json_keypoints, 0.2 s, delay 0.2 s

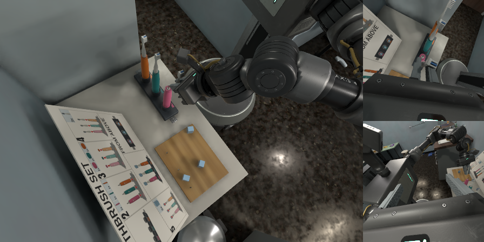R 350 -138 1288, -28 89 -35, 96 29 -5, 110. L 569 195 997, 21 -55 -81, -94 -35 -1, 12. Base. Camera 754 425 1500, -27 -24 -93, -87 49 12
{"right": {"points": [384.4, -244.5, 1330.2, 288.0, -156.2, 1290.9, 412.4, -118.8, 1285.1]}, "left": {"points": [544.0, 260.7, 1093.9, 553.8, 189.3, 996.7, 583.9, 200.4, 996.9]}, "base": [0.0, 0.0, 0.000]}

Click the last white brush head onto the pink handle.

{"right": {"points": [384.5, -244.8, 1330.0, 288.2, -156.4, 1290.8, 412.5, -119.0, 1285.0]}, "left": {"points": [550.6, 242.2, 1091.7, 566.1, 172.9, 994.4, 584.8, 179.8, 994.6]}, "base": [0.2, 0.0, 0.000]}
